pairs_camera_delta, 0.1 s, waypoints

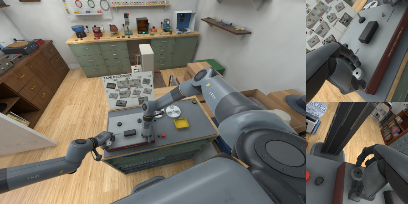R -26 235 700, 1 66 75, -19 74 -65, 20, tips 18 21 107, 26 72 109, 6 43 73, -13 40 65. L -278 265 654, -1 66 75, -34 70 -62, 35, tips 17 -21 124, 26 -73 125, 6 -73 125, -15 -73 121. Base. Head -19 49. Camera 753, 0 -66 -75

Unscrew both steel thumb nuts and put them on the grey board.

R: position x=+1 y=-2 z=+2 rotation rx=+0.0 ry=+23.6 rz=+27.5 grip=+1 thumb thumb_x=+0 thumb_y=+0 thumb_z=+0 index index_x=+0 index_y=+0 index_z=+0 middle middle_x=+0 middle_y=+1 middle_z=+2 ring ring_x=+0 ring_y=+0 ring_z=+1 | L: position x=-1 y=+0 z=+1 rotation rx=-0.4 ry=+23.9 rz=+26.9 grip=+1 thumb thumb_x=+0 thumb_y=+0 thumb_z=+0 index index_x=+0 index_y=+0 index_z=+0 middle middle_x=+0 middle_y=+0 middle_z=+0 ring ring_x=+0 ring_y=+0 ring_z=+0 | base forward=+0 left=+0 turn_left=+0.0 | head pan=+0.4 tilt=+0.2
